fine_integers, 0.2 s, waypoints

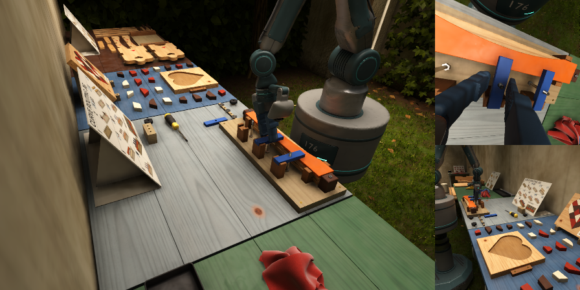R 348 -99 97, -2 29 -96, 39 88 26, 34. Base. Camera 1054 260 597, -62 -53 -58, -66 75 3
34809,-9949,9661,-5953,-29755,-4348,3403,0,0,0

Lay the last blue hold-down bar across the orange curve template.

34549,-10739,13064,-5964,-29806,-4179,3402,10,6,0
